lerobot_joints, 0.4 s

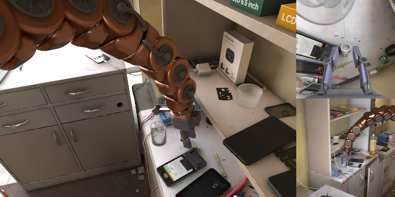R joints 42 18 -26 18 30 12 66, 631 -188 731, 12 -16 -98, 99 12 10, 33. Torso joints 555. Camera 199 -353 1266, 64 47 -61, 54 -84 -8
{"j1.pos": 41.7, "j2.pos": 18.1, "j3.pos": -25.9, "j4.pos": 18.4, "j5.pos": 29.7, "j6.pos": 12.4, "j7.pos": 66.2, "grip.pos": 35, "t1.pos": 554.9}

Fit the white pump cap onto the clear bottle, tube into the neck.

{"j1.pos": 42.9, "j2.pos": 19.0, "j3.pos": -26.1, "j4.pos": 17.9, "j5.pos": 27.4, "j6.pos": 12.2, "j7.pos": 67.9, "grip.pos": 34, "t1.pos": 555.0}
